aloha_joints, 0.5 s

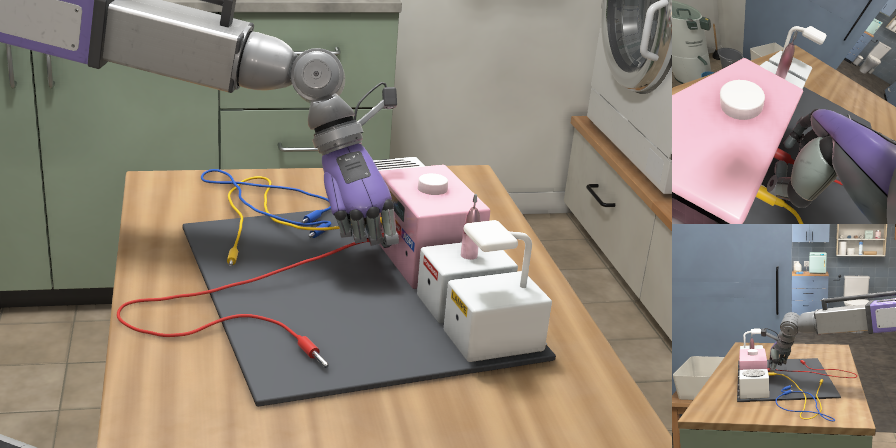R joints 14 80 153 -25 -57 79, 739 -223 44, 22 17 -96, 21 -97 -13, 5, tips 18 30 104, 18 67 106, 7 33 76, -8 29 69, -18 31 61. Torso joints 704. Base. Camera 541 -1441 675, 10 89 -44, 99 -9 4
[0.247, 1.402, 0.153, -0.437, -0.996, 1.372, 0.06, 0.018, 0.030, 0.104, 0.018, 0.067, 0.106, 0.007, 0.033, 0.076, -0.008, 0.029, 0.069, -0.018, 0.031, 0.061, 0.704, 0.000, 0.000, 0.000]

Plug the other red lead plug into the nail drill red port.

[0.284, 1.444, 0.123, -0.435, -1.064, 1.405, 0.06, 0.018, 0.030, 0.104, 0.018, 0.065, 0.105, 0.006, 0.036, 0.085, -0.008, 0.031, 0.077, -0.018, 0.032, 0.069, 0.704, 0.000, 0.000, 0.000]
